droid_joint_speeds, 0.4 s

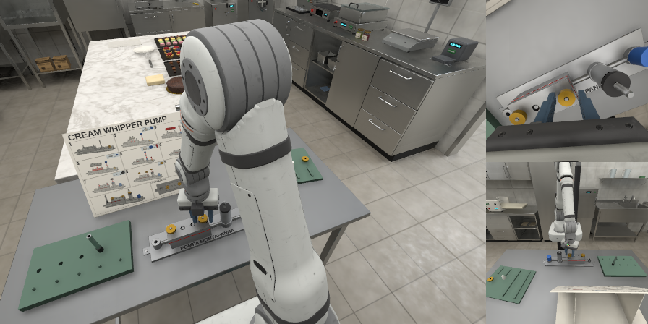R joints -12 20 131 0 28 -148, 437 82 79, 0 0 -100, -35 -94 0, 39. Torso joints 578. Base. Camera 1 119 715, 68 -27 -68, -37 -93 0

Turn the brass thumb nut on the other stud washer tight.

[0.00, 0.00, 0.00, 0.00, 0.01, -0.65, 0.78, 0.000, 0.000, 0.000, 0.000]
